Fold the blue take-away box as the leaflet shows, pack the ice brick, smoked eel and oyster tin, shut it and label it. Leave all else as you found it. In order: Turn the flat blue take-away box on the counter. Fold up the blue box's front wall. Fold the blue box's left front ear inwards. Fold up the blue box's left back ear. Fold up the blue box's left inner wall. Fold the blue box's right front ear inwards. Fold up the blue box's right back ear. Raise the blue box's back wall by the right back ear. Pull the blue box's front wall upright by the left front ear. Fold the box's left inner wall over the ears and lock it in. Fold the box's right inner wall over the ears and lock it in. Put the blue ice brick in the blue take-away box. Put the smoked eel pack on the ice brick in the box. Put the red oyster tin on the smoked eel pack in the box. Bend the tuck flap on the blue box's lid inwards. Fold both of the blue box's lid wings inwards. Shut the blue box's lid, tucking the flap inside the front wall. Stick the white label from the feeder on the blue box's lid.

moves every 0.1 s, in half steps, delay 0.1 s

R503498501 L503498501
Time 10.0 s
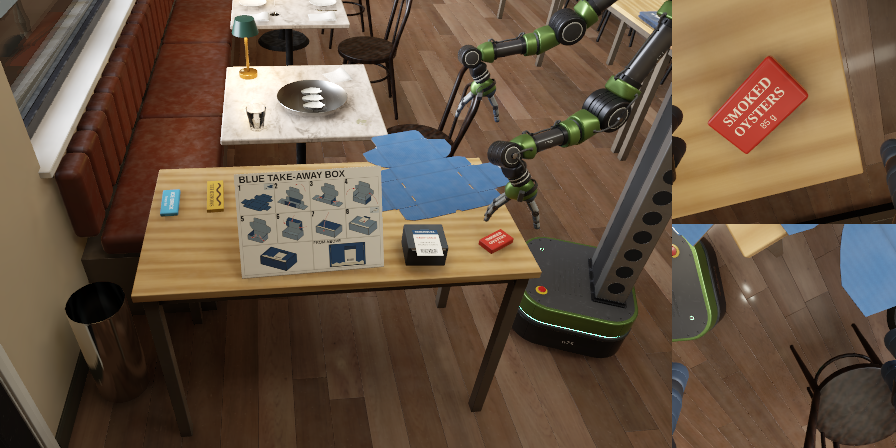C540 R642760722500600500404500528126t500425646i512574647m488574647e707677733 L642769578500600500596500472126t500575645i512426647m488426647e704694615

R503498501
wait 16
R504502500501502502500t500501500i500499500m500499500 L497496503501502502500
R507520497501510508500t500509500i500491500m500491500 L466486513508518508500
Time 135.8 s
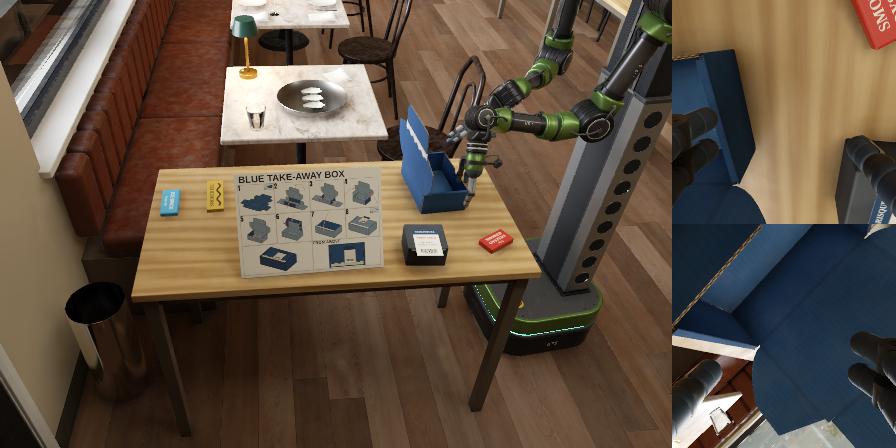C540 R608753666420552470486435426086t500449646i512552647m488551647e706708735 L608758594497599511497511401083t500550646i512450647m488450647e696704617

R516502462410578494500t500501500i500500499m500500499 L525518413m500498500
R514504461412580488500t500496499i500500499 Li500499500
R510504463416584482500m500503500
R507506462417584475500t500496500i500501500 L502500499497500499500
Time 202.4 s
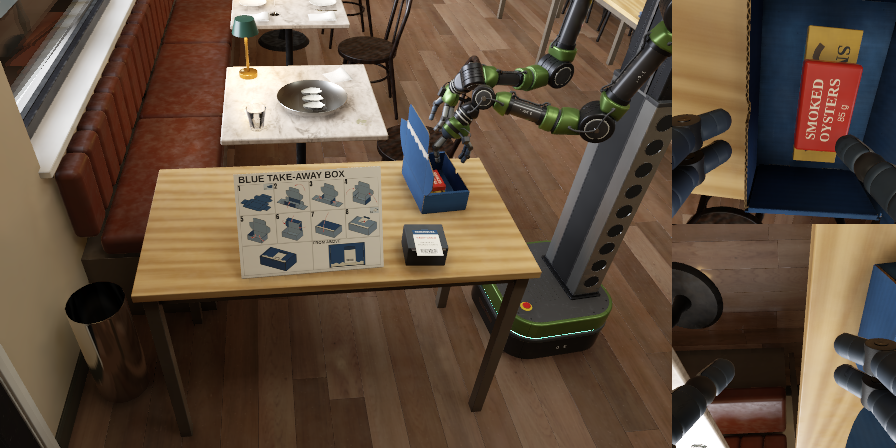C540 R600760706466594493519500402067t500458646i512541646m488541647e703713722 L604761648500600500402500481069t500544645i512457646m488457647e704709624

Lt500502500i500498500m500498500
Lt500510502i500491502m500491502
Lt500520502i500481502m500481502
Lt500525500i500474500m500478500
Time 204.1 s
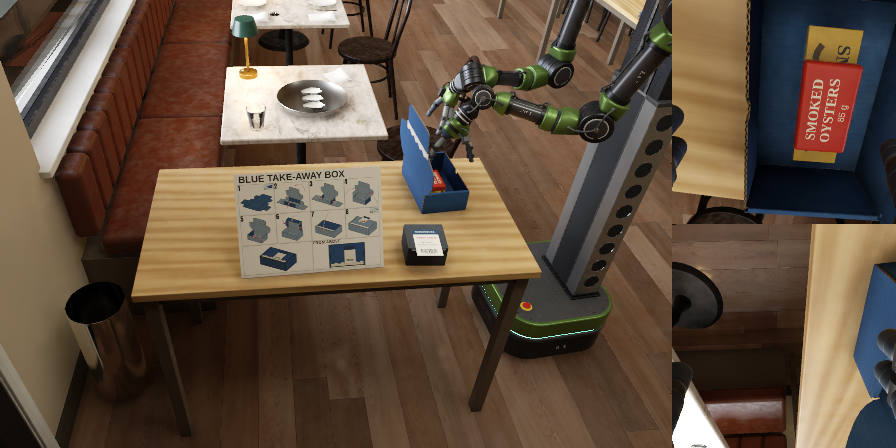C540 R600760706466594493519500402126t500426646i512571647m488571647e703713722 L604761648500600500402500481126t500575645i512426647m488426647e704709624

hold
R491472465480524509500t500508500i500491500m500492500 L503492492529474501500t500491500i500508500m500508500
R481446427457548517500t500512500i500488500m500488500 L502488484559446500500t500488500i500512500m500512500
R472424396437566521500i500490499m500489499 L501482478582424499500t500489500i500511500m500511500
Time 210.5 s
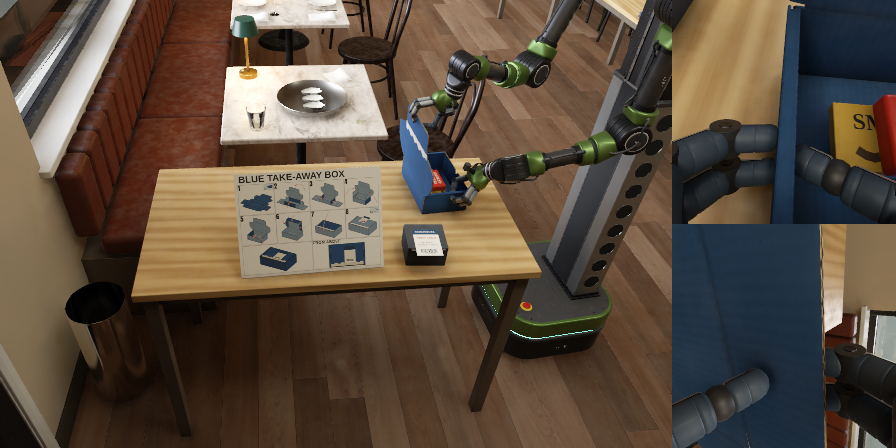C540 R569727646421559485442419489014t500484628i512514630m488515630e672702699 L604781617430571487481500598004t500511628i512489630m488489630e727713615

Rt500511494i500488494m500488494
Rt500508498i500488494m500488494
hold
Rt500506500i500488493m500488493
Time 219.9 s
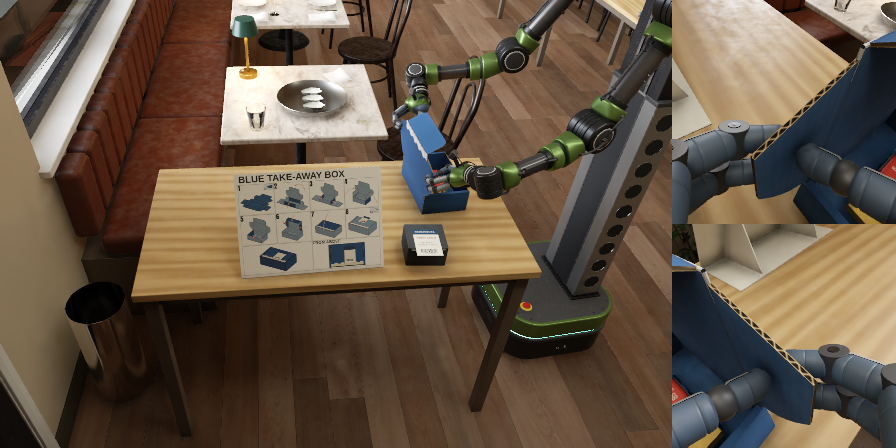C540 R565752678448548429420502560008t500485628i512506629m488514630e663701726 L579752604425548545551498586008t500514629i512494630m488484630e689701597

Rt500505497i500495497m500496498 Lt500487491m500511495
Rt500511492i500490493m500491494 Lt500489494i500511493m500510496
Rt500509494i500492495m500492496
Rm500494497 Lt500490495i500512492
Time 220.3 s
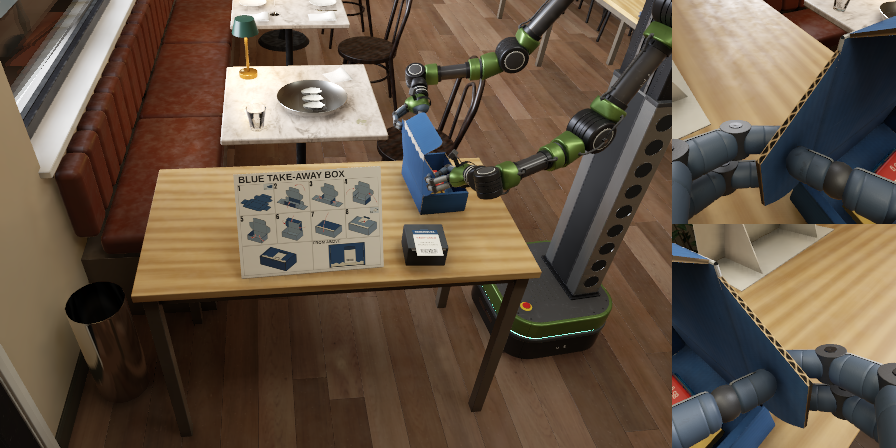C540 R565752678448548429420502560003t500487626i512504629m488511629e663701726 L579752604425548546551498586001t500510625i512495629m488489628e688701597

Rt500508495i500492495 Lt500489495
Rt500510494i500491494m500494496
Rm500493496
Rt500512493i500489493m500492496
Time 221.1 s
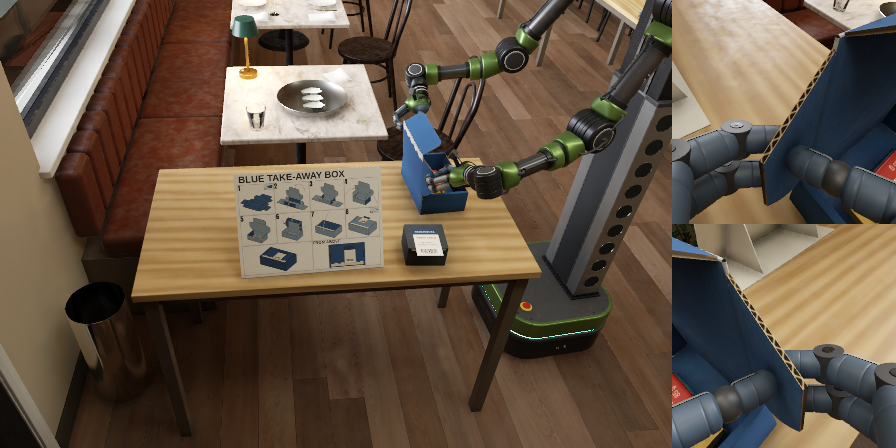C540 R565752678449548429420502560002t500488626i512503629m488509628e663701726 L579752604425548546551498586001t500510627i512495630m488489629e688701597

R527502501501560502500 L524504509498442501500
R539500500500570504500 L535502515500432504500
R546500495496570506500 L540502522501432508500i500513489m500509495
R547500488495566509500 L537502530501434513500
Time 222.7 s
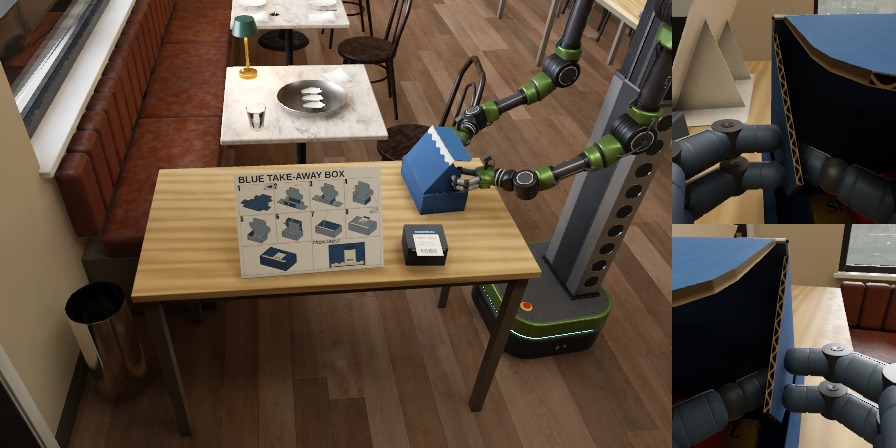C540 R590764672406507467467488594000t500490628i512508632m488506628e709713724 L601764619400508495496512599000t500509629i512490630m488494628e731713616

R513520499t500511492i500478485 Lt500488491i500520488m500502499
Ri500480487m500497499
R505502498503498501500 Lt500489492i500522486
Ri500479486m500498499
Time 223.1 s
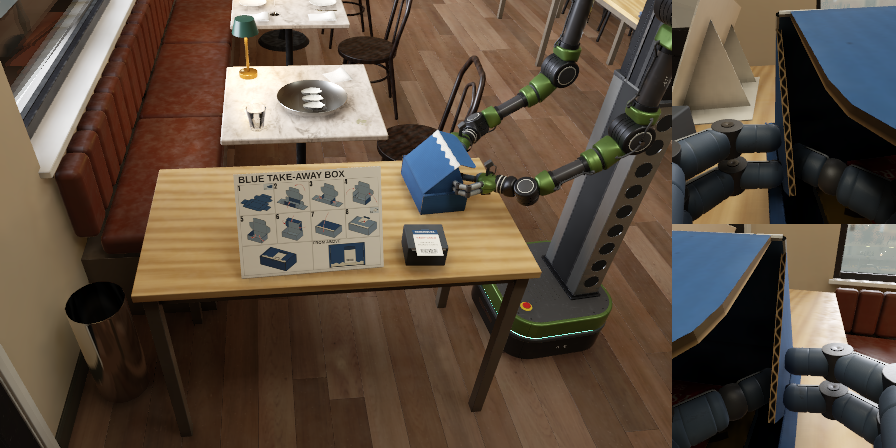C540 R592767673405504469469486594000t500490627i512508631m488506629e708713724 L602767619400505493494514599000t500508628i512490630m488493628e729713616

Li500521487
hold
hold
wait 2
Li500521486m500502500
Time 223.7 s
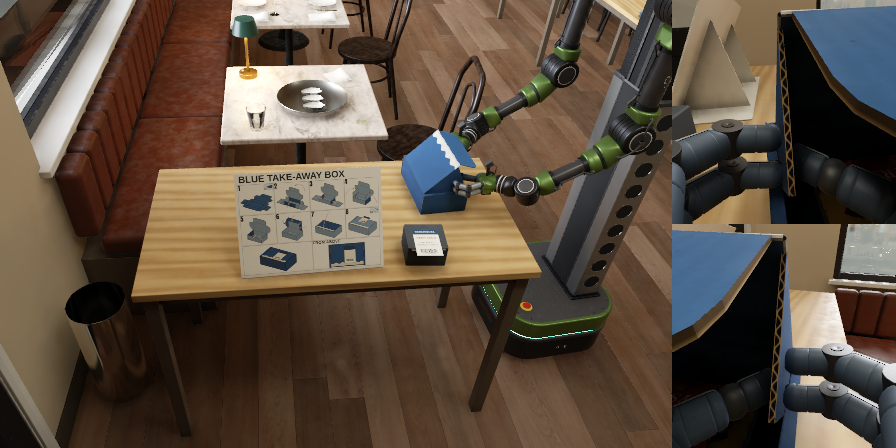C540 R592767673405504469469486594000t500490627i512508631m488506629e708713724 L602767619400505493494515599000t500508628i512491630m488493628e729713616

hold
hold
Ri500479485m500499500
hold
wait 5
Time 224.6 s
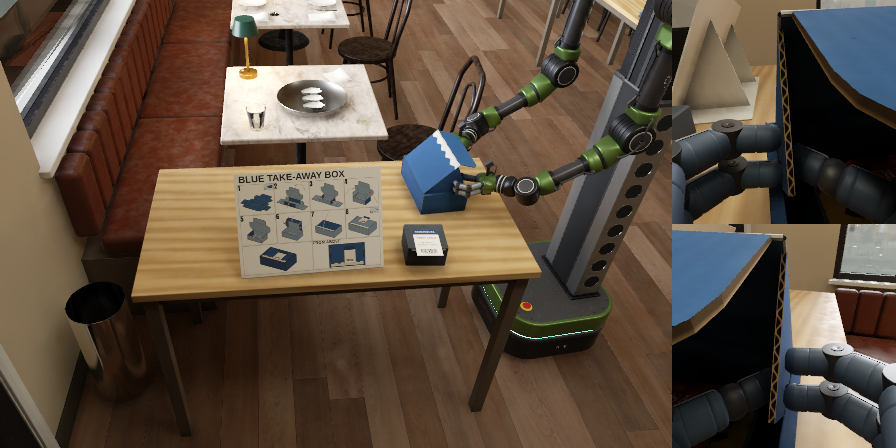C540 R592767673405504469469486594000t500490627i512508631m488506629e708713724 L602767619400505493494514599000t500508628i512491630m488493629e729713616

Rt500510493i500479484m500499500
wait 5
Ri500478483
hold
hold
Rm500500501
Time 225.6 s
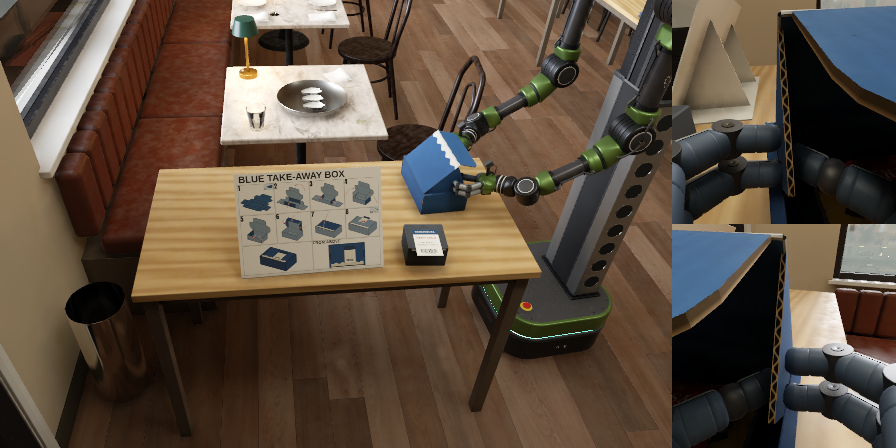C540 R592767673405504469469486594000t500490627i512508631m488506629e708713724 L602767619400505493494514599000t500508628i512491630m488493629e729713616

hold
hold
hold
Lt500490493i500521485m500501500
hold
hold
hold
hold
Rt500510494i500478482
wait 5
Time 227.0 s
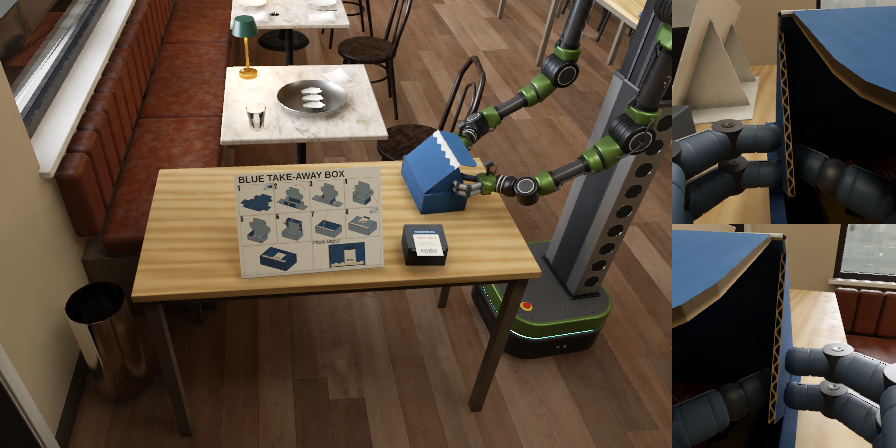C540 R592767673405504469469486594000t500491627i512508631m488506630e708713724 L602768619400505493494514599000t500508628i512491630m488493629e729713616

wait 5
Rt500509495i500477481
hold
hold
hold
Rt500508496i500483489m500494494
Rt500503498i500490493m500497497
Rt500499500i500499500m500501501
Rt500498500i500501500m500502501 Li500522483
R503500497t500497500i500502500m500504501
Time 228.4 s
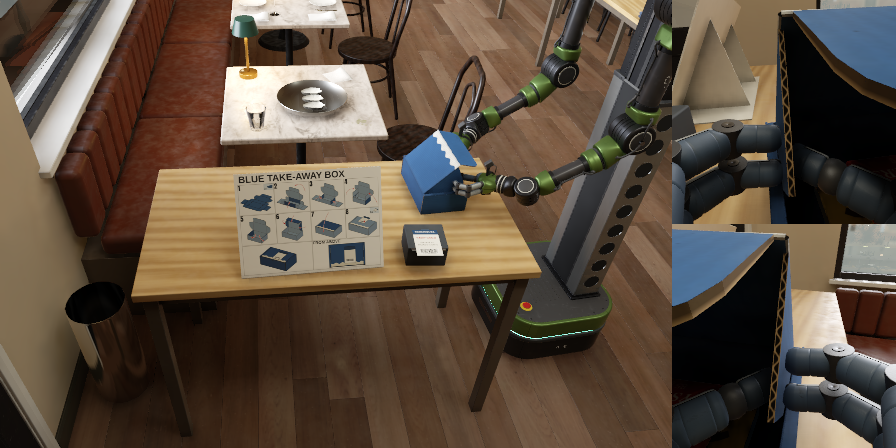C540 R592767673405504469468486594001t500490628i512509631m488506629e708713724 L602767619400505493494514599000t500508628i512491630m488493629e729713616

Rt500496500i500503500m500505501 Li500523482
Rt500490500i500510499m500512500
Rt500490501i500513499m500513501
Ri500512499m500511500
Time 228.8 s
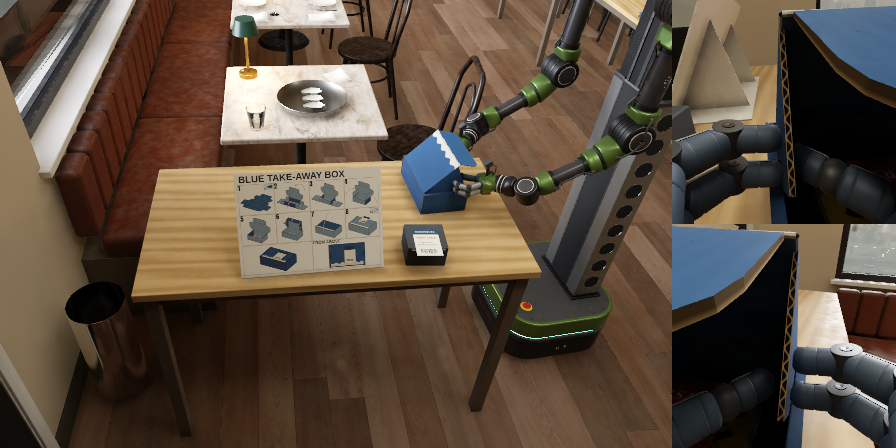C540 R592768672405505468468485593011t500484628i512514631m488512630e708713724 L602767619400505493494514599000t500509628i512491630m488494629e729713616

Ri500505500m500506500 Lm500500501
Ri500500501
R521498508i500498500
R549496518
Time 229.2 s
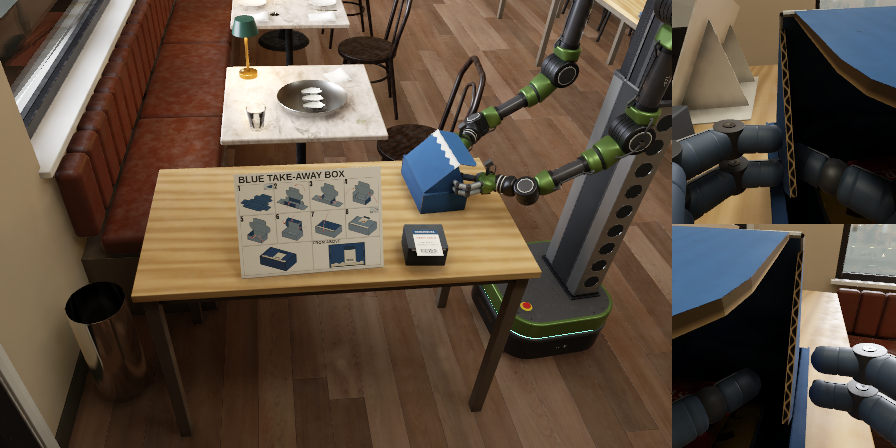C540 R592768672405505468468485593029t500477629i512524631m488522630e708713724 L602767619400505493494514599000t500509628i512491630m488494630e729713616

R570496524 Lt500490494i500521483m500506494
R576494528t500498500i500501500m500502500
R567490554t500490500i500509500m500509500
R555486591
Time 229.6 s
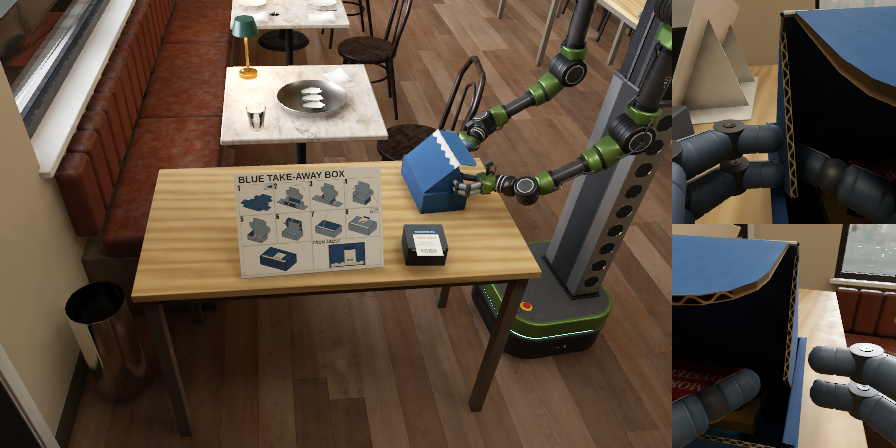C540 R601767675405505468468485593029t500477629i512523631m488523630e717713726 L602767619400505493494514599000t500509628i512492630m488494628e729713616

R542468610511496500500t500493500
R530448609526490495500
R519426579546484491500
R509412551562478488500 Li500521483m500504497
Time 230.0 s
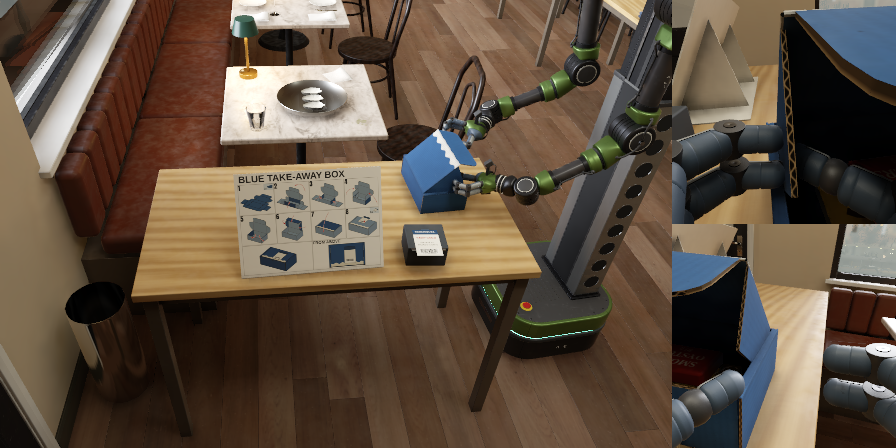C540 R609763690406507466465480592046t500468629i512531631m488531630e729711723 L602767619400505493494515599000t500509628i512492629m488494628e729713616

R499404518574476485500
R491400495579474485500
R488410468581474484500
R485422445581474486500
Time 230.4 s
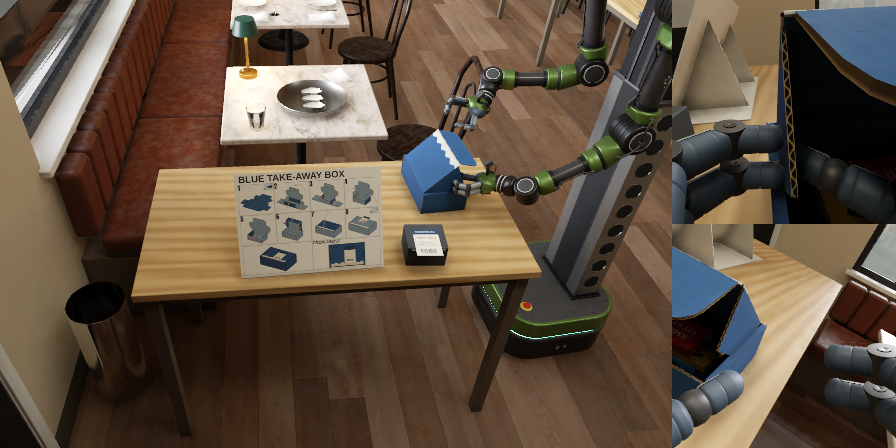C540 R610748695413529460450452572047t500468629i512532631m488531630e734710721 L602767619400505493494515599000t500509628i512492630m488494628e729713616

R484444424581474486500
R485462411581474486500
R486476403581474484500
R486484399579474485500
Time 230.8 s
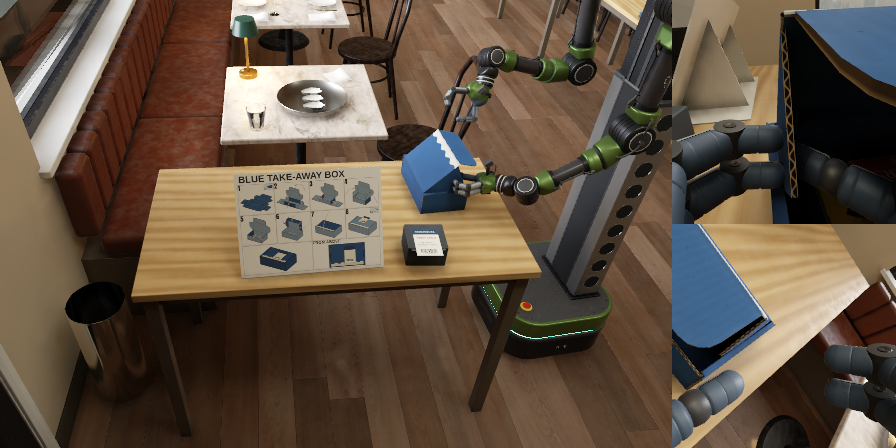C540 R607739684423554466436432536047t500467629i512532631m488531630e722712727 L602767619400505493494515599000t500509628i512492630m488494628e729713616

R490492393572476486500
R495498384562478488500
R506506373544484492500
R515516365
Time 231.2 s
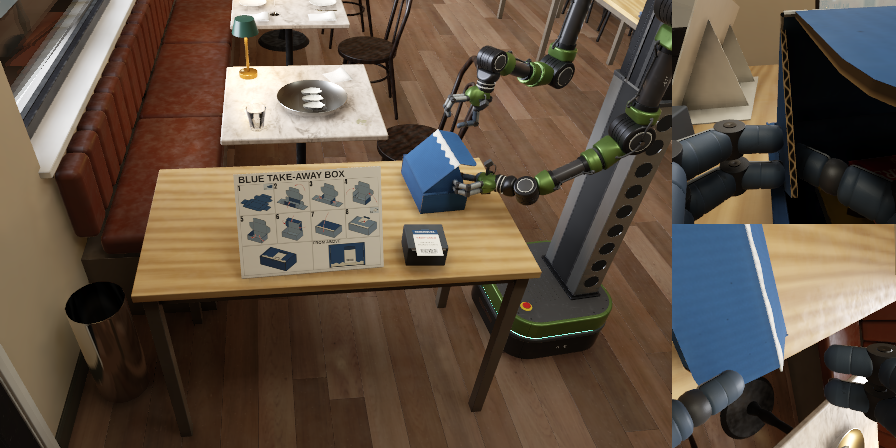C540 R605738667432571483428431496047t500467629i512532631m488531630e701713719 L602767619400505493494515599000t500509628i512492629m488494628e730713616

R515528391
R506540434501498497500
R495548474
R490550493498500496500
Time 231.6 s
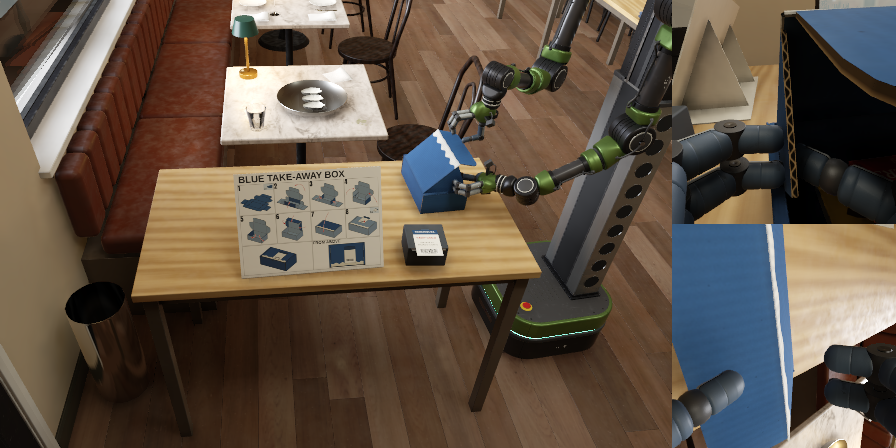C540 R607742648434574488427433486047t500467629i512532631m488531630e692711709 L602767619400505493494515599000t500509628i512492629m488495628e730713616

R492538501 Lt500489493i500522482m500503498
R496522502
hold
hold
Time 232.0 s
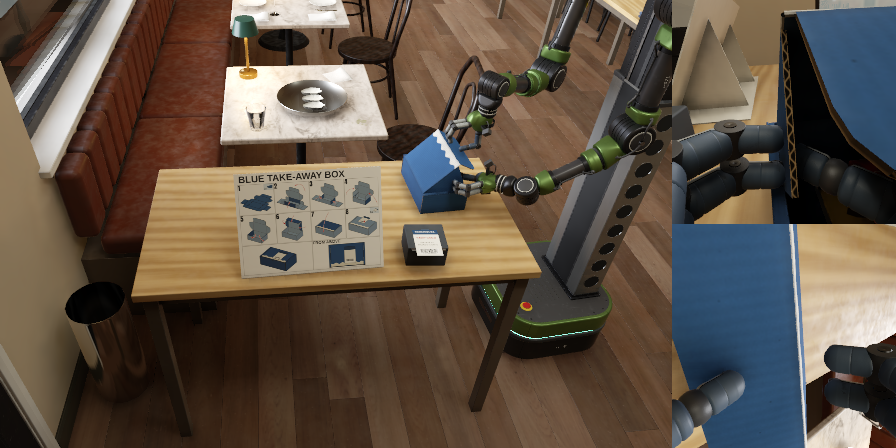C540 R605749647435575488426434486046t500468629i512532631m488531630e691710708 L602767619400505493494515599000t500509628i512492629m488495628e730713616

Rt500499501
hold
hold
hold
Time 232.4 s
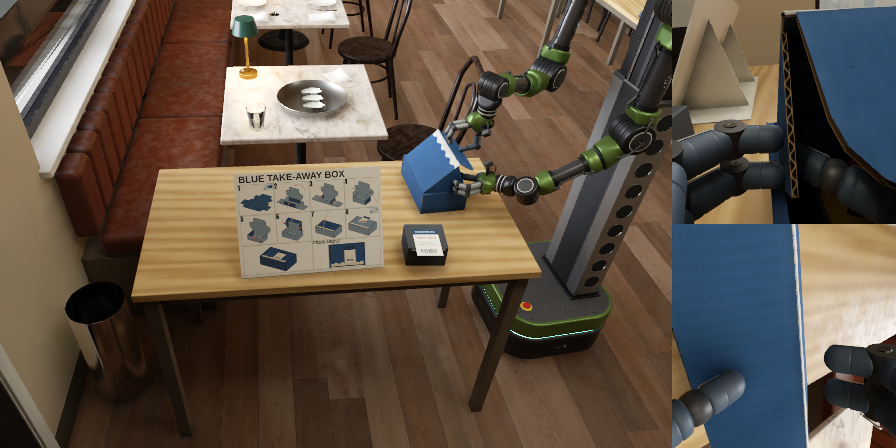C540 R605749647435575488426434486046t500468629i512532631m488531630e691710708 L602767619400505493494515599000t500509628i512492629m488495628e730713616

hold
R502500504
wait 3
Lt500490494i500516489m500502500
Lt500495497i500510493m500501499
Lt500501500i500501500m500499500
Lt500502500i500499500m500498500
Lt500503500i500497500m500497500
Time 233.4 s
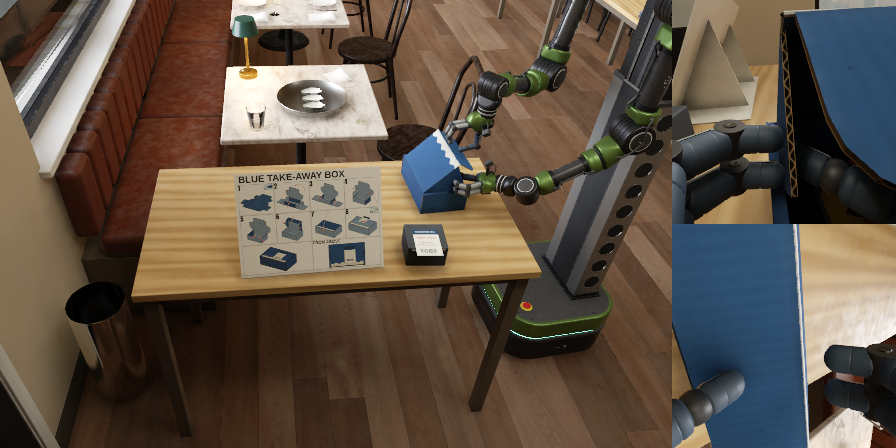C540 R605749647436575488426434486047t500468630i512532631m488531630e692710708 L602767619400505494494515599000t500510629i512492630m488494628e730713616

Lt500504500i500496500m500496500
Lt500510500i500489500m500489501
Lt500510501i500489501m500487502
hold
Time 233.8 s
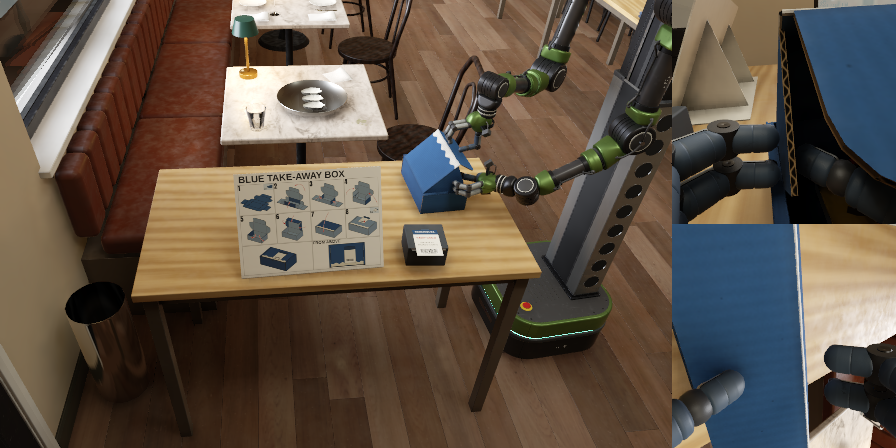C540 R605749647436575488426434486047t500468630i512532631m488531630e691710708 L602768619400505494495515599010t500515629i512487630m488489628e730713616

hold
Rt500499500 Li500498500m500497501
Lt500501500
hold
L523498503
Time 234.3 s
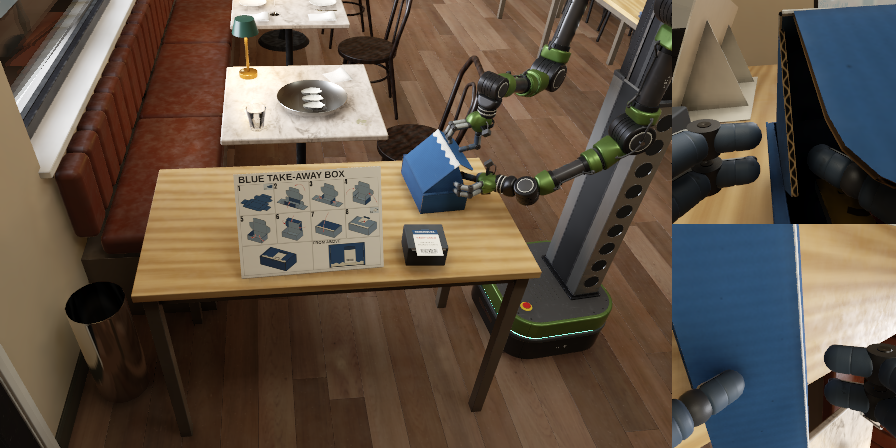C540 R605749647435575488426434486047t500467630i512532631m488531630e692710708 L602768619400505494495515599027t500523630i512478631m488479630e730713616

L550496504
L572496505
L580494504t500501500i500498500m500498500
L580492474t500504500i500496500m500495500
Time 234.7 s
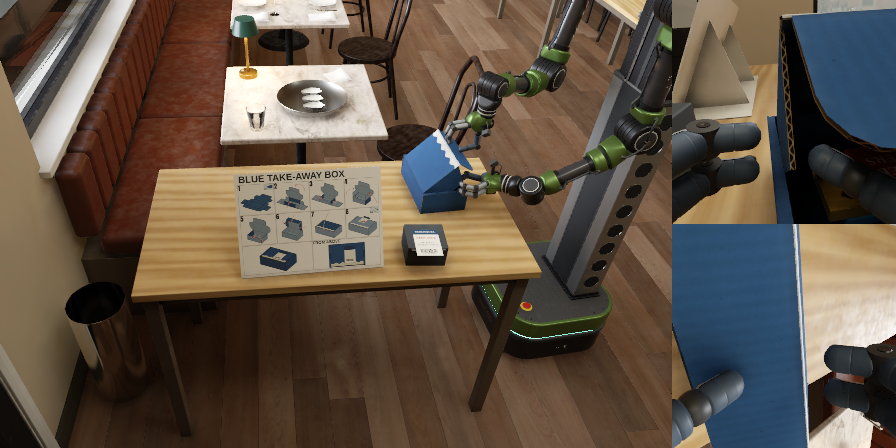C540 R605749647436575488426434486047t500467629i512532631m488531630e692710708 L608767620400505494495515599028t500523630i512478631m488478630e736713616

L579488431i500496500m500496500
L552480399500500491500
L516476386506500478500
L463474400508500457500
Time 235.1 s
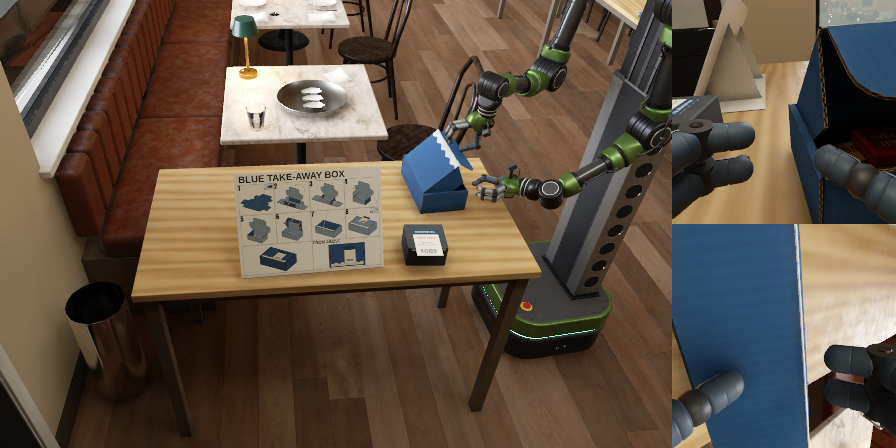C540 R605749647435575488426434486047t500467629i512532631m488531630e692710708 L621766611400506494495515599035t500527630i512474631m488474630e745712621

L419474424511498441500
L387474451513498429500
L372476471515496424500
L367482491514496422500
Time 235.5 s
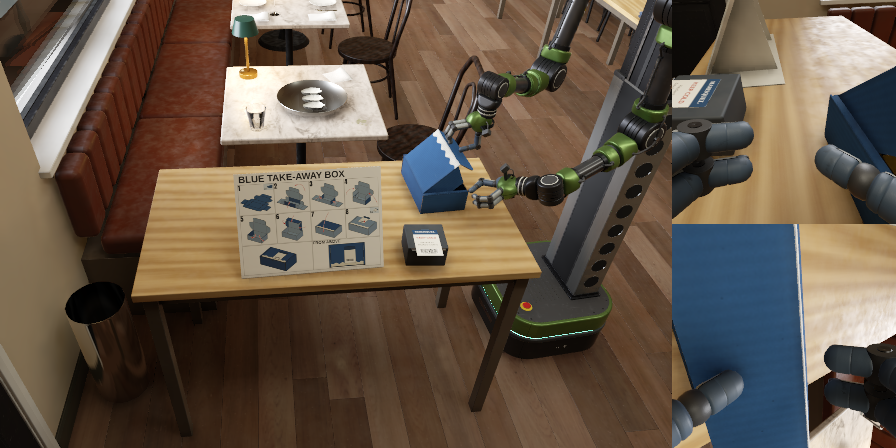C540 R605749647436575488426434486047t500467629i512532631m488531630e691710708 L610762597406534496500511599036t500527630i512474631m488474631e736713618

Rt500501500 L365490507513496420500
L370496527513496420500
L375502544513496420500
Rt500500501 L390508568513496429500
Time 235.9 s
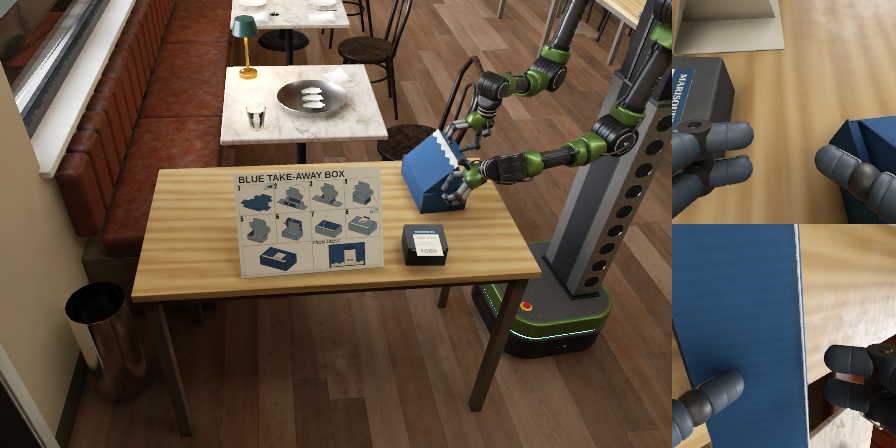C540 R605749647436575488426434486047t500467629i512532631m488531630e692710708 L588762597430571499501503600036t500527630i512474631m488474631e708710608

L408516593511498441500
L431526617508498459500
L452532635
L477536613
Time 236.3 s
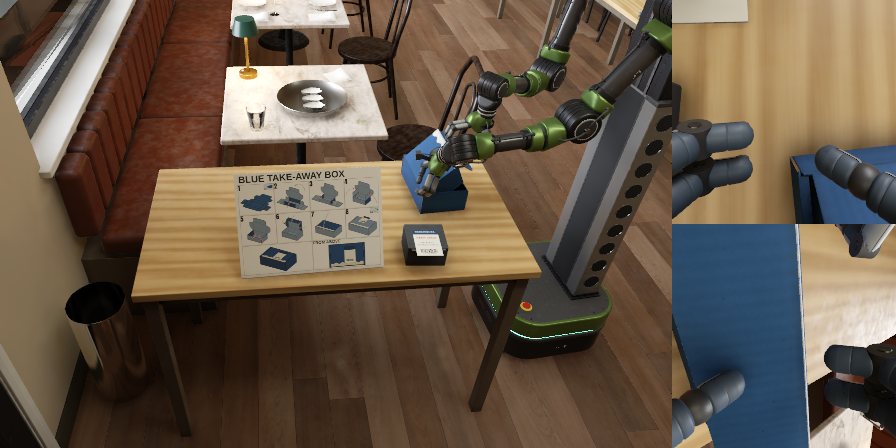C540 R605749647436575488426434486047t500468630i512532631m488531630e692710709 L572765611460592503500497600036t500527630i512474631m488474631e678697607

L500536570
L515534530
Rt500500499 L525536511
L519528505
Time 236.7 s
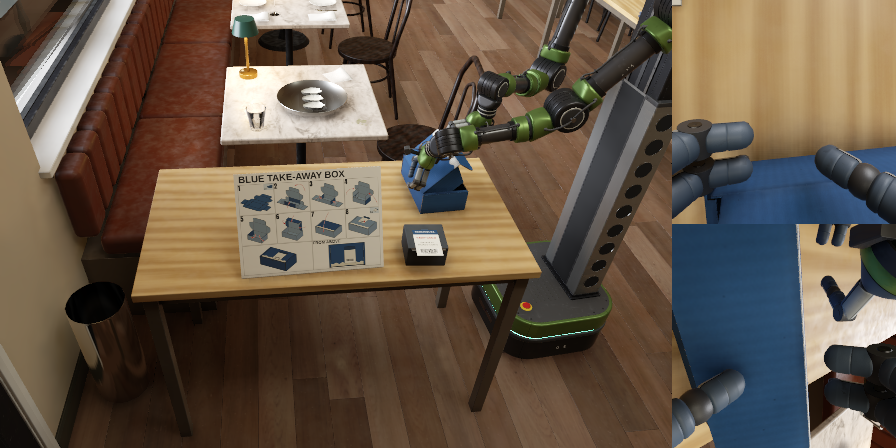C540 R605749647435575488426434486047t500468630i512532631m488531630e692710709 L570771625464593503499496600036t500527630i512474631m488474631e673694612

L513516501
hold
hold
hold
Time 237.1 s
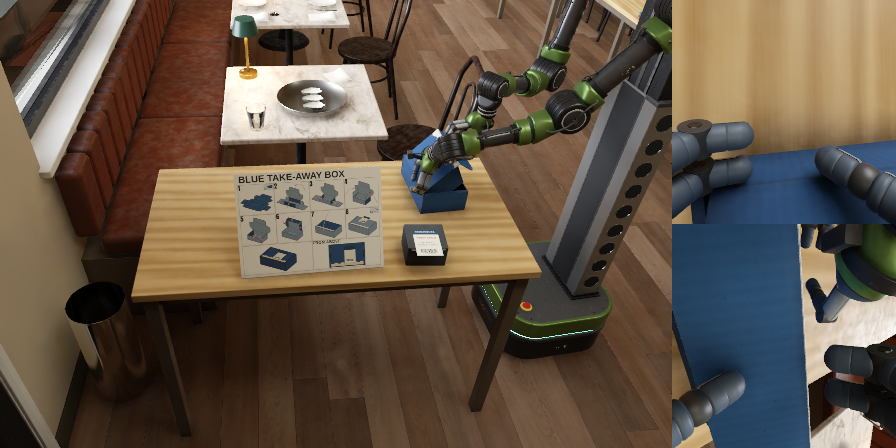C540 R605749647435575488426434486046t500468629i512532631m488531630e692710709 L572775626463593503499496600036t500527630i512474631m488474631e674695612

hold
Rt500499500
Rt500499501 L503496501
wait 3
R495516502502500495500
